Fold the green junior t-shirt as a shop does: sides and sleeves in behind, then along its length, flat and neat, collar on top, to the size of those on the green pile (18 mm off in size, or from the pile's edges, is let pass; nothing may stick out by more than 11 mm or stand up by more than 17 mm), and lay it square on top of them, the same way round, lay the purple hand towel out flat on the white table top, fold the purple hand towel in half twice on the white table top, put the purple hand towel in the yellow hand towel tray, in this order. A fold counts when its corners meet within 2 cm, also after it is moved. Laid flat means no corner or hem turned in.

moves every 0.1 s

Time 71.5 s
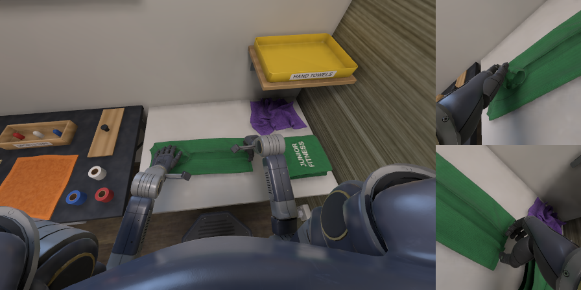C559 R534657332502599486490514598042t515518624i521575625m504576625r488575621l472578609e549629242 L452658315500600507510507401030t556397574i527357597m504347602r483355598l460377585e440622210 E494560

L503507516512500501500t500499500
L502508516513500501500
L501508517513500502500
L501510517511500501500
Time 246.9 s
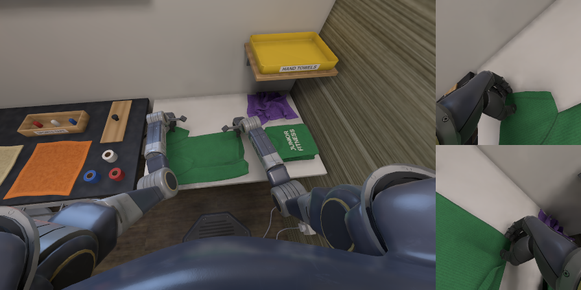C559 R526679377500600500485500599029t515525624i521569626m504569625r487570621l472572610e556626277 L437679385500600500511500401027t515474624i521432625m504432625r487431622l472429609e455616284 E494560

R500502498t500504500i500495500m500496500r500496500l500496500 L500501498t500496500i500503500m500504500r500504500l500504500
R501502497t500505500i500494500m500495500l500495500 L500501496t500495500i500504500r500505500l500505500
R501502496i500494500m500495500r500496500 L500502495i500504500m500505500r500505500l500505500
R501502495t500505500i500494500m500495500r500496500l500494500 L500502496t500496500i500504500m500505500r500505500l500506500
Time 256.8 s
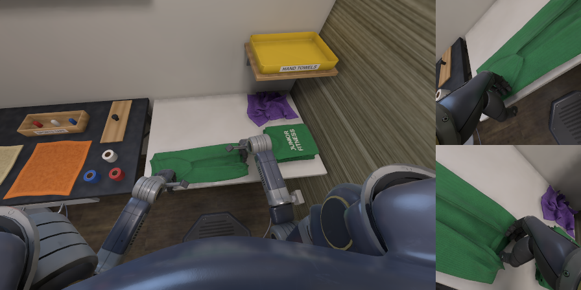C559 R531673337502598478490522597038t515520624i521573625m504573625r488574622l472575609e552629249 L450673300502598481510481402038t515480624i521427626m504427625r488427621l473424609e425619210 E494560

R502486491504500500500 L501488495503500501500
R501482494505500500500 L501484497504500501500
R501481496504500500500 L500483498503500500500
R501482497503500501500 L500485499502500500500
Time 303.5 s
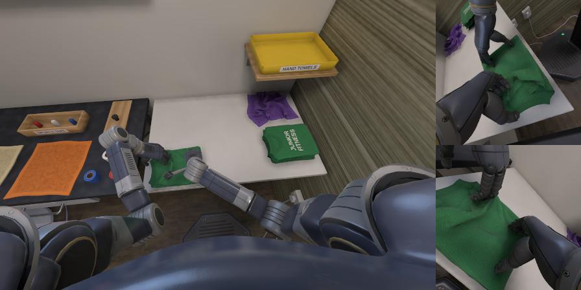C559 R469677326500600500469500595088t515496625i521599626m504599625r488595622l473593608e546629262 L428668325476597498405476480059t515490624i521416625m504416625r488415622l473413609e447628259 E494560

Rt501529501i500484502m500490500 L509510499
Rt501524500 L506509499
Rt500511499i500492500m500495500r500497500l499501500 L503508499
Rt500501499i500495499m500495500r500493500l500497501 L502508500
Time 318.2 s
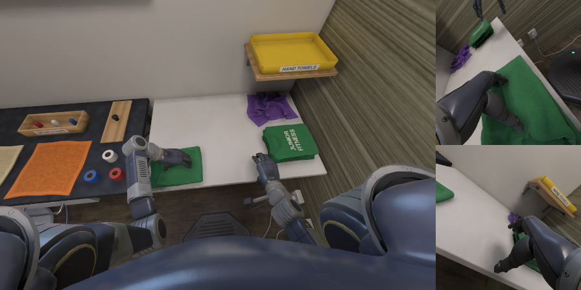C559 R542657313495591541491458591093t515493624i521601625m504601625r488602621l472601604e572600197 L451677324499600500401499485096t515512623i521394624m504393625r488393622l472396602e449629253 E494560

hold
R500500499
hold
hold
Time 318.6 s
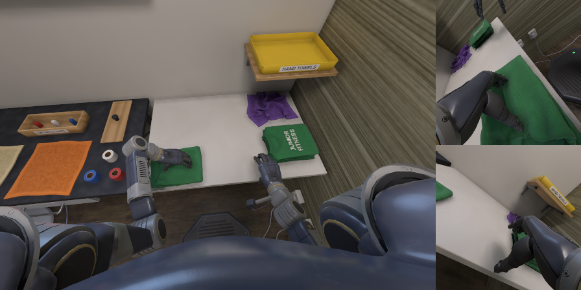C559 R543657313495591542491458590093t515493624i521601625m504601625r488602621l472601604e572599197 L451677324499600500401499485096t515512623i521394624m504393625r488393621l472396602e449629253 E494560

Lr500500499
hold
hold
hold
Lm500501500
Li499500500r500500501
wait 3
Lt500499500r499500500
hold
hold
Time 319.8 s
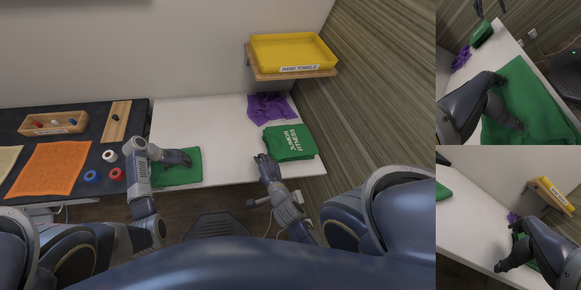C559 R543657313495591542491458590093t515493624i521601625m504601625r488602621l472601604e572599197 L451677324499600500401499485096t515512623i520394624m504394625r487393622l472396602e449629253 E494560

Li501501500
hold
Li501502500
Li500503501
Li500504501
Li500505502
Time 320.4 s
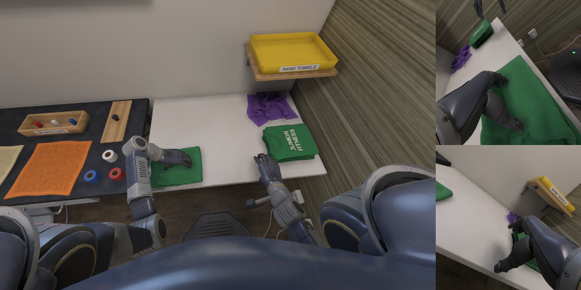C559 R543657313495591542491458590093t515493624i521601625m504601625r488602621l472601604e572599197 L451677324499600500401499485096t515512623i521396624m504394625r487393622l472396602e449629253 E494560

Li500505502m500501501
Lt500498501i500506502r500500499
Li500506501
hold
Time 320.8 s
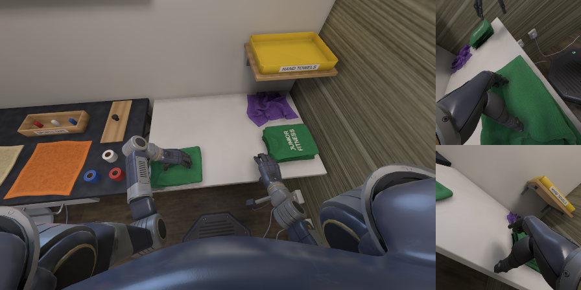C559 R543657313495591542491458590093t515493624i521601625m504601625r488602621l472601604e572599197 L451677324499600500401499485096t515512623i521399626m504394626r487393621l472396602e449629253 E494560

Lt500498500
Lm500499500r500499501
Li500503501
Li500504501
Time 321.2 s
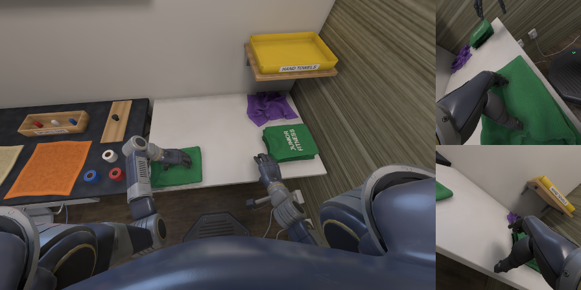C559 R543657313495591542491458590093t515493624i521601625m504601625r488602621l472601604e572599197 L451677324499600500401499485096t515511623i521400626m504394626r487393622l472396602e449629253 E494560

Li500505501m499499500
Lt501498500i500505501
Li500505501
Lt501498500i500505501r501500500
Li500505501
Lt500499500i500506501
Lm500499499
L500501500500499501500r500501499
L502502501500498502500i500505501r499501499
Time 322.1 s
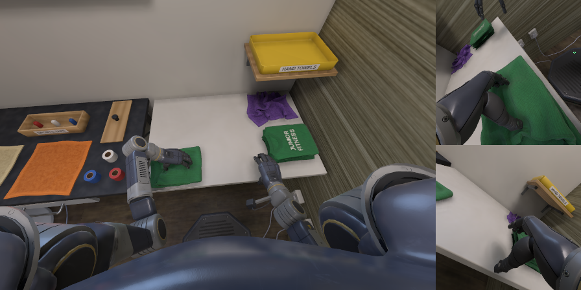C559 R543657313495591542491458590093t515493624i521601625m504601625r488602621l472601604e572599197 L452677324499600500401499484094t516509623i521404626m504394625r488394621l472396602e449629253 E494560

L504502503500497502500
L504501504500497501500
L505502505499496501500r499499500
L506502506499495501500
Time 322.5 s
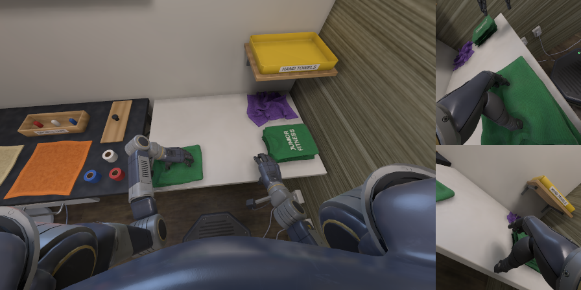C559 R543657313495591542491458590093t515493624i521601625m504601625r488602621l472601604e572599197 L454677326498600499402498479093t516508623i521407627m504394625r487394621l472396602e449629253 E494560

L507502506500494501500i499501500
L507502506500494501500r500499501
L508502506500494501500i499500500m500499500
L509502507500493501500m500499501
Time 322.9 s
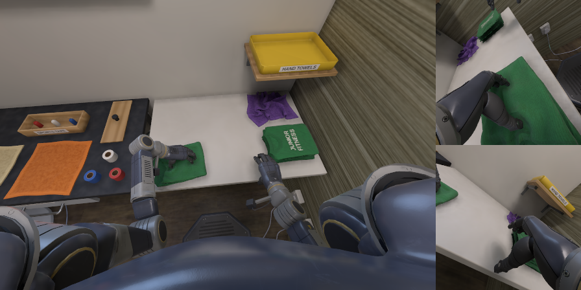C559 R543657313495591542491458590093t515493624i521601625m504601625r488602621l472601604e572599197 L457677330498600500405498470093t516508623i520408627m504393625r487393622l472396602e449629252 E494560

L509502507500491501500t499499500i499499500
L510502507500491501500i500499500
L511502507500490501500i500499500
L512502508499489501500i500499500
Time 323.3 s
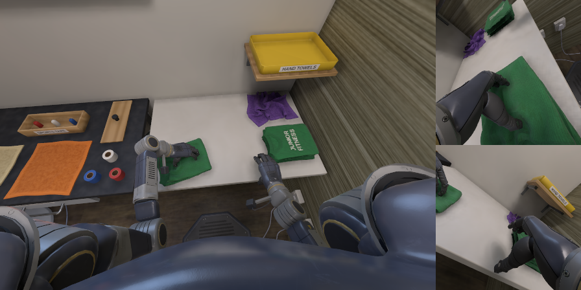C559 R543657313495591542491458590093t515493624i521601625m504601625r488602621l472601604e572599197 L462677333498600499410498457093t515508623i520407627m504393626r487393622l472396602e450629251 E494560

L512502508499488501500t501500501i500498500r500500499
L513502509500487501500
L514502509500486501500
L514502508500486500500i500498500
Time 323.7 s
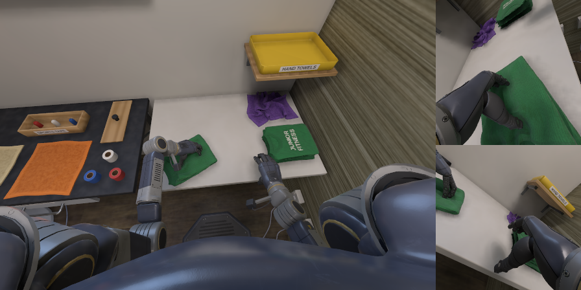C559 R543657313495591542491458590093t515493624i521601625m504601625r488602621l472601604e572599197 L467677337498600499420498440094t515508624i520406627m504393626r487393621l472396602e450629249 E494560

L511502506500488500500i500497499m500501499
L506502503i500497499
Li500496499
Li500496499
Lr500500501
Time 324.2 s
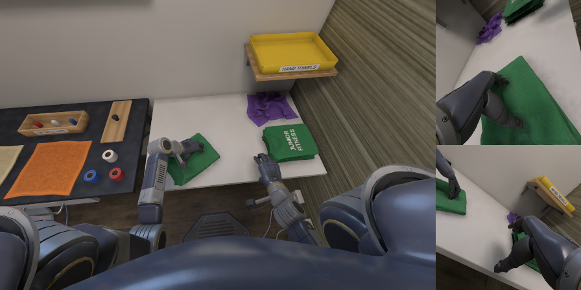C559 R543657313495591542491458590093t515493624i521601625m504601625r488602621l472601604e572599197 L470677338499600499425499434095t515508624i521403626m504393625r487393621l472396602e450629248 E494560

Lt501500499
Lm500501501
hold
Li500499500
Lt500499501r501500500
hold
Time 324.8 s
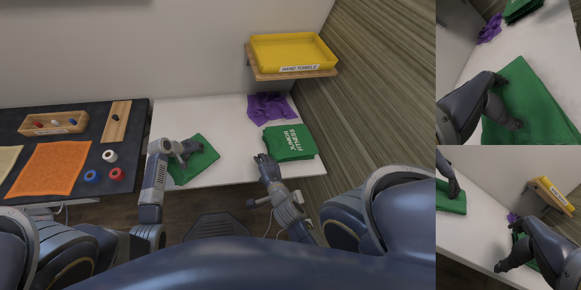C559 R543657313495591542491458590093t515493624i521601625m504601625r488602621l472601604e572599197 L470677339499600499425499434095t516508623i521402626m504394625r488393622l472396602e450629248 E494560

Li501500500
Lt500500499r500500499
Lt500500499
hold
Li500499500
hold
Li499500500r499500500
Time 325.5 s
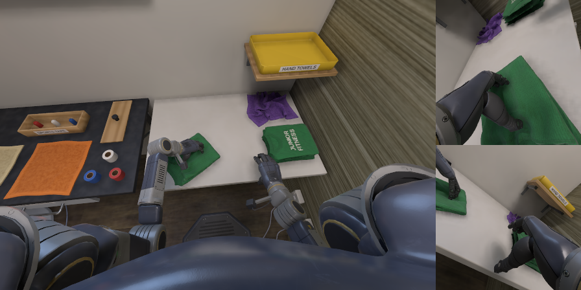C559 R543657313495591542491458590093t515493624i521601625m504601625r488602621l472601604e572599197 L470677338499600499425499434095t516508622i520403626m504394625r487393622l472396602e449629248 E494560

hold
Lr499500501
Li500499500
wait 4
Li501498500r501500500
Li501498499
hold
Lt500503501i500497499m501501500
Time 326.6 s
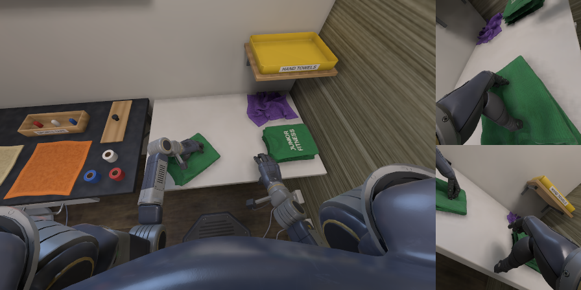C559 R543657313495591542491458590093t515493624i521601625m504601625r488602621l472601604e572599197 L470677339499600500425499434095t516508622i521403627m504394625r488393622l472396602e450629248 E494560

Lt499504501i501494498r500501499
Li501493497
Lt500501500i501491497
Lt500501500i500490497
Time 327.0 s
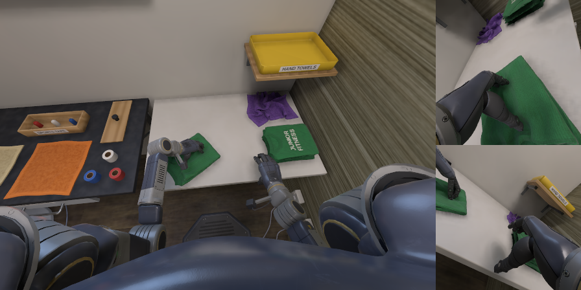C559 R543657313495591542491458590093t515493624i521601625m504601625r488602621l472601604e572599197 L470677339499600499425499434096t515512623i521401626m505394625r488394621l472396602e449629248 E494560

Li500490496r499500500
Li500491497
Lm499500500r499500501
hold
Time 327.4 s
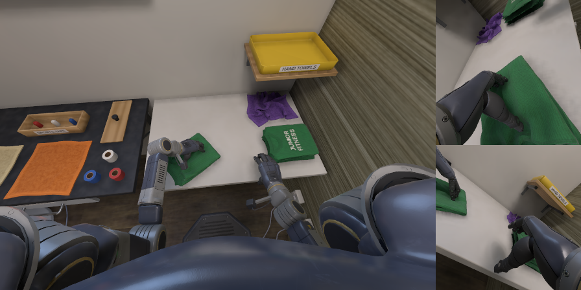C559 R543657313495591542491458590093t515493624i521601625m504601625r488602621l472601604e572599197 L470678338499600499425499434096t515513623i521392623m504394625r487393621l472396602e449629248 E494560

Lr500500501
L500501500499499501500i500499499m500501500
L502500501499497501500i500502501
L504500502499495500500t500499500i500503501
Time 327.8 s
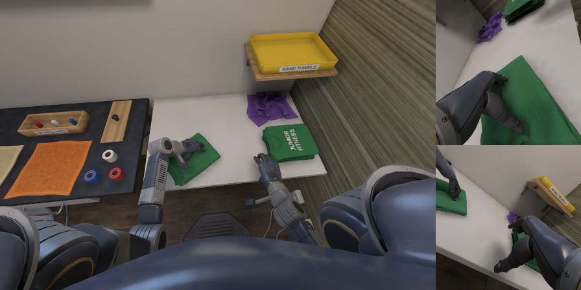C559 R543657313495591542491458590093t515493624i521601625m504601625r488602621l472601604e572599197 L470677339498600499427498432096t515513623i521393624m504394625r487393622l472396602e450629248 E494560

L505501502500493500500
L506501502500493500500
L506501502499492500500i500501500
L506501503499491500500
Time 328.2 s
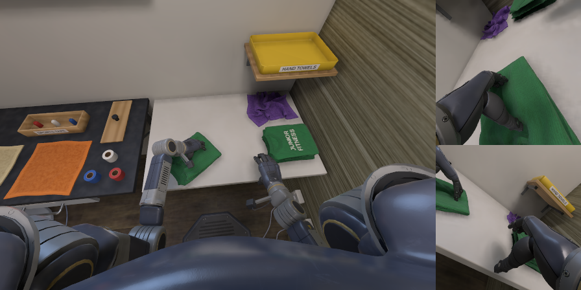C559 R543657313495591542491458590093t515493624i521601625m504601625r488602621l472601604e572599197 L472678340499600498434498425096t515512623i521394624m504395625r487394622l472396602e449629247 E494560

L507501503500491501500
L508501502500490501500r500500499
L508501501499489500500t501500500
L508500501499489500500
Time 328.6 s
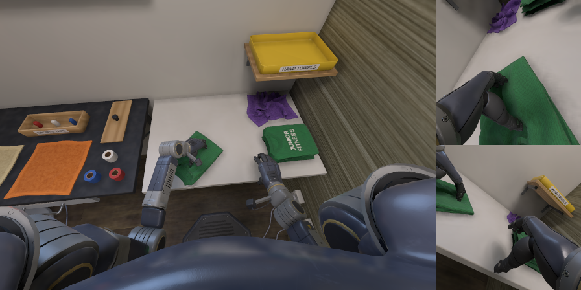C559 R543657313495591542491458590093t515493624i521601625m504601625r488602621l472601604e572599197 L476678341499600498446498416096t515512623i521395624m504395625r487394621l472396602e449630246 E494560

L509500502500489500500t501499500m500499500
L509501502500488500500t501499500
L510501501500487500500
L510500500500487500500t501498500
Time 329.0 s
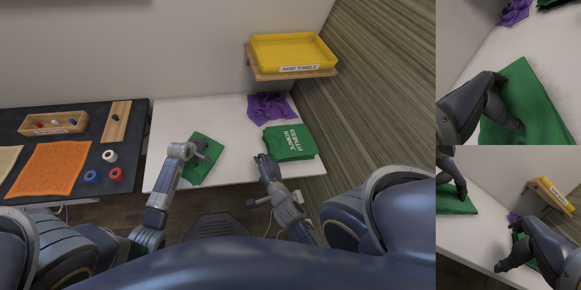C559 R543657313495591542491458590093t515493624i521601625m504601625r488602621l472601604e572599197 L480678342499600498463498407096t515511623i521395624m504395625r487394621l472396602e449630245 E494560

L510500499500486500500r501500501
L510500498499485500500t501497501
L510500498499485500500m500499500
L510501498500485500500
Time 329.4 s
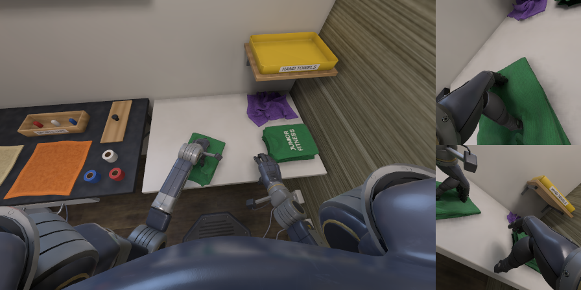C559 R543657313495591542491458590093t515493624i521601625m504601625r488602621l472601604e572599197 L484677342499600498484498401096t516509623i521395624m504394625r488393622l472396602e449630245 E494560

L510501497500486500500m500499501r500501500
L508501495499488500500
L506501494499490500500r500502500
L506501492500491500500m500501500r499502501
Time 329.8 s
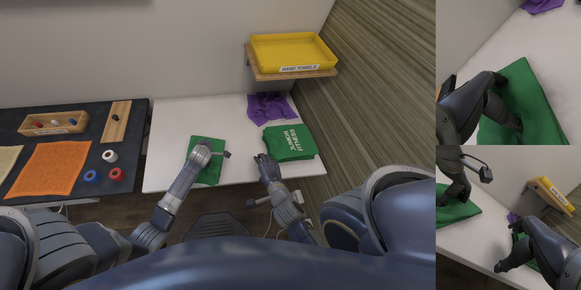C559 R543657313495591542491458590093t515493624i521601625m504601625r488602621l472601604e572599197 L488677341500600498503498400096t516508624i521395624m504392626r488393621l472396602e450629246 E494560

L505501488500492500500
L504501484499493499500
L503501483499495499500m500501500
L503501482499497500500m500502500
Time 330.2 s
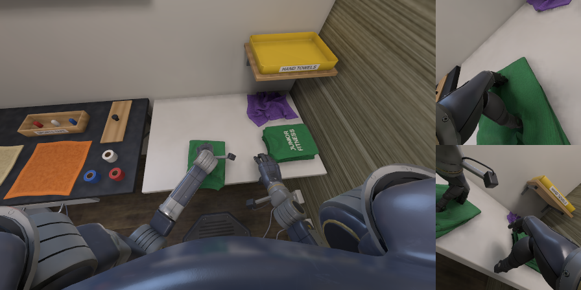C559 R543657313495591542491458590093t515493624i521601625m504601625r488602621l472601604e572599197 L490677335500600498513498401096t516508624i521395624m504393625r487393622l472396602e449630244 E494560

L501501483r500502500
L501501484
L501501485
L501501486
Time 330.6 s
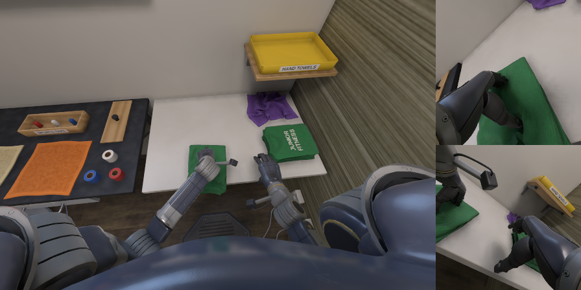C559 R543657313495591542491458590093t515493624i521601625m504601625r488602621l472601604e572599197 L491678329500600498514498401096t516508624i521395624m504394625r487394622l472396602e446630241 E494560

L501501487
L500501486t499500500
L500501487
L501501488
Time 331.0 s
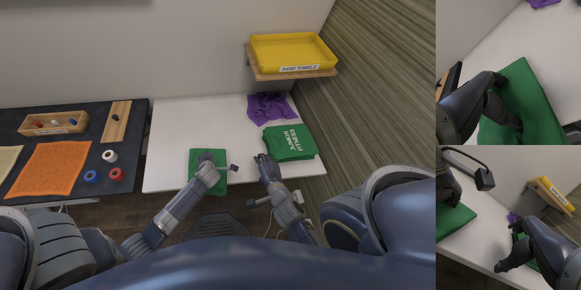C559 R543657313495591542491458590093t515493624i521601625m504601625r488602621l472601604e572599197 L491677323500600498514498401096t516508624i521395624m504394625r487394622l472396602e443629238 E494560

L501501489r500501500
L500501489r499500500
L500501490r499500500
L500501490r500500501
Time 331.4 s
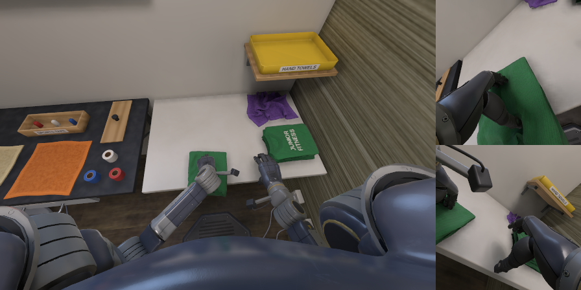C559 R543657313495591542491458590093t515493624i521601625m504601625r488602621l472601604e572599197 L492678319500600498514498401096t515508624i521395624m504394625r487394621l472396602e441629237 E494560

L501501491r501500500
L500500493
L500498496r500501500
L500495498
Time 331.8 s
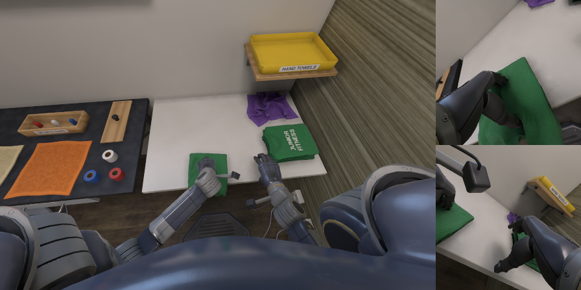C559 R543657313495591542491458590093t515493624i521601625m504601625r488602621l472601604e572599197 L492677317500600498514498401096t515508624i521395624m504394625r488393621l472396602e439629236 E494560

L499488498t500502500
L497481496501500500500t500504500
L493476491506501501500e485498493
L488473486511502501500m500499500
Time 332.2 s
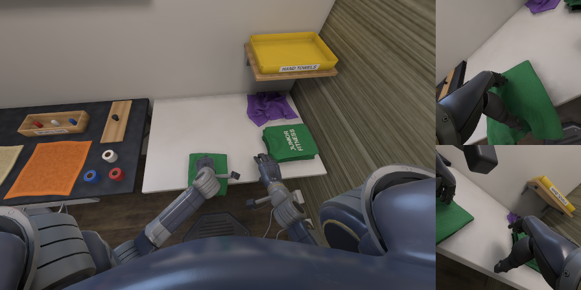C559 R543657312495591542491458590093t515493624i521601625m504601625r488602621l472601604e572599197 L490670314499600501514501401096t515512623i521395624m504395626r488394622l472396602e436628234 E494560

L482473481514503502500
L480477480513502502500
L488487488508501501500
R500500500 L497496496
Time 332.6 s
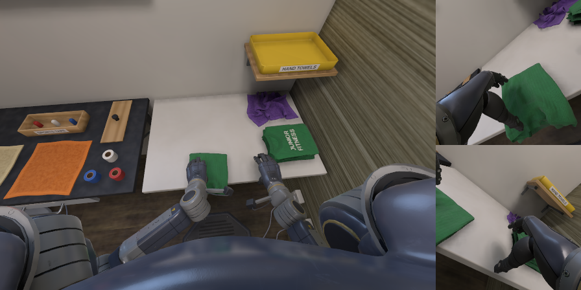C559 R543657313495591542491458590093t515493624i521601625m504601625r488602621l472601604e572599197 L484660309498598519511519402096t515512623i521395624m504394626r488394622l472396602e424624227 E494560

hold
hold
hold
hold
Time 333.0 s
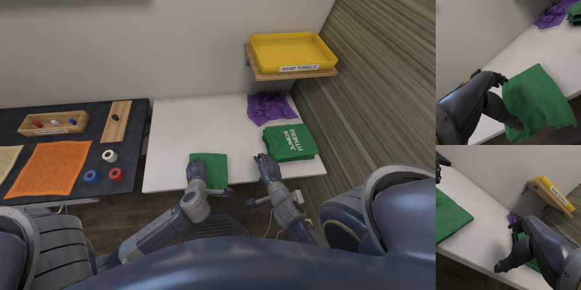C559 R543657313495591542491458590093t515493624i521601625m504601625r488602621l472601604e572599197 L484660308497598519510519402096t515512623i521395624m504394626r488394622l472396602e424624227 E494560

L498501499
hold
hold
L500500500
hold
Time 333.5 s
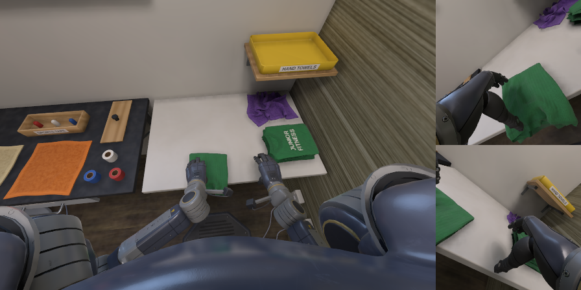C559 R543657313495591542491458590093t515493624i521601625m504601625r488602621l472601604e572599197 L483660308497598519511519402096t515512623i521395624m504394626r488394622l472396602e423624227 E494560

Re490501497
hold
Re487501497
hold
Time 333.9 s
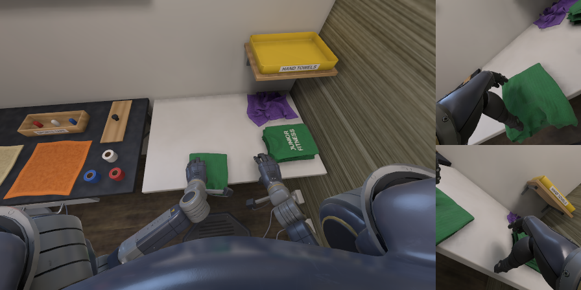C559 R543657313495591542491458590093t515493624i521601625m504601625r488602621l472601604e568599196 L483660308497598519511519402096t515512623i521395624m504394626r488394622l472396602e424624227 E494560

R498500498501500500500t500495499i500505499m500505501r500505500l500503498 L497500497502501499500
R493500494503500501500 L492500493504502498500
R488500490504500502500m500504500 L488500489506502498500
R485501488505500502500 L485500487507502498500
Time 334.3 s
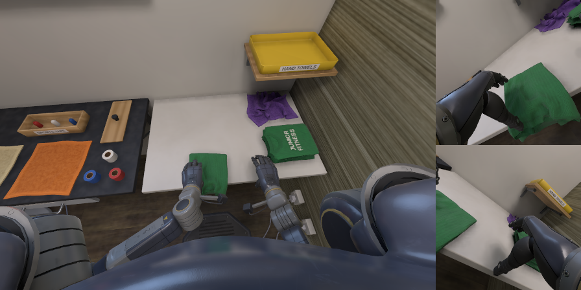C559 R539657310494589546492454588096t515489623i521606624m504606626r488607621l472604602e559598192 L480660305500597525509525404096t515512623i521395624m504394626r488394622l472396602e417621223 E494560

R484501488505499502500 L484500486508502497500
R484502487505499503500e470488493 L485500485509503497500
R483503486506499504500e471487494 L486501484509503497500
R483504485507499504500e473488496 L486501484509503497500
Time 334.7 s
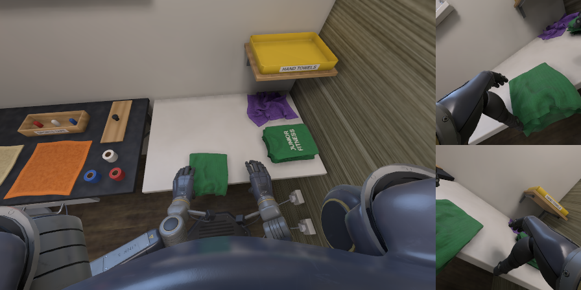C559 R532658304489584553493446584096t515489623i521606624m504606625r488607621l472604602e544592189 L473661299506592538506538408096t515512623i521395624m504394626r488394622l472396602e406612216 E494560

R482505484507499504500e478490497 L487501484510504497500
R482505483507500504500e482491498 L490502484511504496500
R482506483508499504500e487494500 L493503485512504496500
R482507483508499504500e494497500 L498503486512504497500
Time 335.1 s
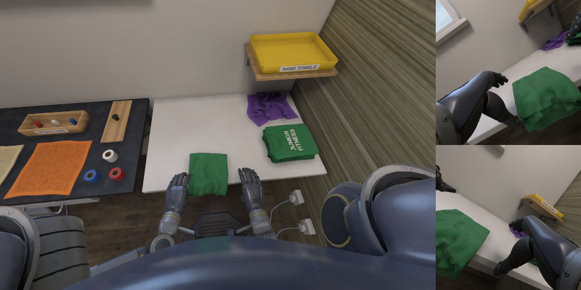C559 R524660298484576563495436577096t515489623i521606624m504606625r488607621l472604602e536588189 L469661293513584553503553415096t515512623i521395624m504394626r488394622l472396602e397603214 E494560

R482509481509499504500e500502501 L501505487512503497500
R483513480509498504500e506508503 L502509487513503497500
R484517480510497504500e509514506 L503512488513504497500
R484520480510497505500e506519510 L504515488513504497500
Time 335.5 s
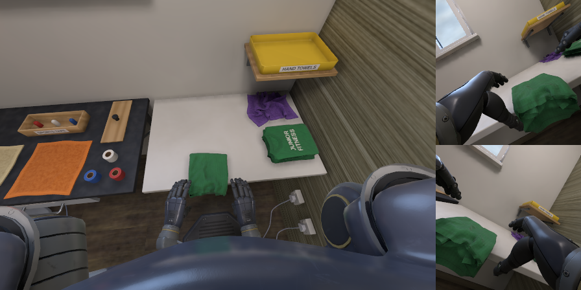C559 R516666289478565573498425566096t515489623i521606624m504606625r488607621l472604602e537591190 L470665288520571567501568427096t515512623i521395624m504394626r488394622l472396602e396604219 E494560

R485522483510498505500e503522513 L503518489513503498500
R488522486509498504500e502525516 L503519490513504498500
R491520489509498503500e502525519 L503518492512504498500
R494519492510498502500e501526522 L501518493512502498500
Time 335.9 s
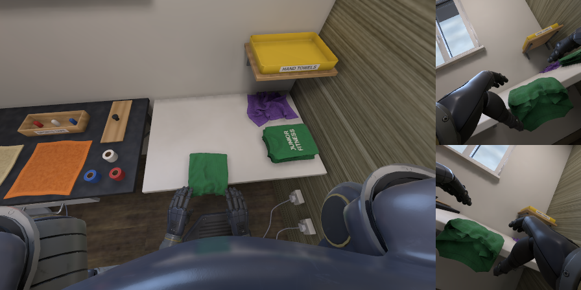C559 R510674283473552581500416554096t515489623i521606624m504606625r488607621l472604602e538602197 L472672284526556579500582442096t515512623i521395624m504394626r488394622l472396602e402612223 E494560

R496518494510499501500 L501518494512501499500
R496516495510500500500 L501517495511501500500
R496515496509500500500 L501517496510500500500
R497515497508500500500 L501517496510500500500
